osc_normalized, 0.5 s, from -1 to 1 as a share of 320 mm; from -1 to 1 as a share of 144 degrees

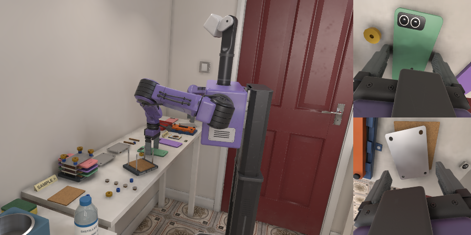R 222 -624 58, 0 0 -100, 30 -95 0, 93. L 389 -85 15, 0 0 -100, -22 -98 0, 89. Base. Camera 123 1192 566, 11 -96 -27, -99 -13 6

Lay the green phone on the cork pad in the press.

[0.000, 0.000, 0.000, 0.000, 0.000, 0.000, -0.97, 0.002, 0.002, 0.052, -0.002, 0.002, 0.000, -0.40, 0.000, 0.000, 0.000]
